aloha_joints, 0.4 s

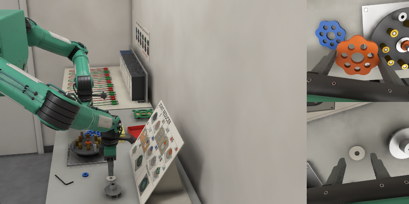R joints 72 34 -111 96 69 -62 69, 519 -163 50, -1 0 -100, 3 -100 0, 53. L joints 53 46 -90 124 -127 82 72, 384 171 109, 0 0 -100, -13 -99 0, 89. Torso joints 818. Base. Camera 609 -1414 843, 6 93 -37, 100 -6 1
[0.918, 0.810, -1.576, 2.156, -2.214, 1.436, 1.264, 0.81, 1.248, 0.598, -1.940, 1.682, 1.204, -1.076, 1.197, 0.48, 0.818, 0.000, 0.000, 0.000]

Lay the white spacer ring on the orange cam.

[0.947, 0.534, -1.585, 2.028, -2.201, 1.514, 1.267, 0.71, 1.250, 0.600, -1.940, 1.686, 1.204, -1.077, 1.199, 0.48, 0.817, 0.000, 0.000, 0.000]
